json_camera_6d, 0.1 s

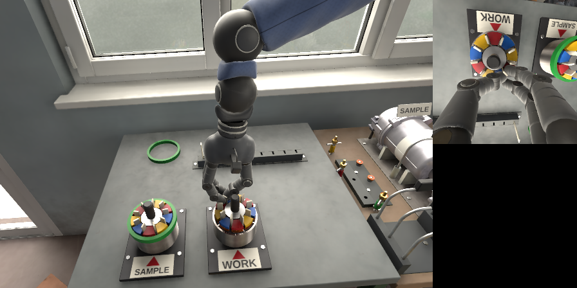R 21 121 624, -6 83 56, -100 -2 -8, 0, tips 0 -7 175, 15 8 178, -15 4 176. Base. Camera 593, -4 -77 -63
{"arm": {"position": [0.021, 0.121, 0.624], "rotation": [0.052, 0.561, -0.826, -0.997, -0.022, -0.077], "gripper": 0.000, "thumb": [0.000, -0.007, 0.175], "index": [0.015, 0.008, 0.178], "middle": [-0.015, 0.004, 0.176]}, "base": [0.000, 0.000, 0.000]}

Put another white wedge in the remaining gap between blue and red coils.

{"arm": {"position": [0.020, 0.120, 0.624], "rotation": [0.096, 0.564, -0.820, -0.993, 0.000, -0.117], "gripper": 0.000, "thumb": [0.000, -0.010, 0.175], "index": [0.015, 0.011, 0.178], "middle": [-0.015, 0.007, 0.176]}, "base": [0.000, 0.000, 0.000]}
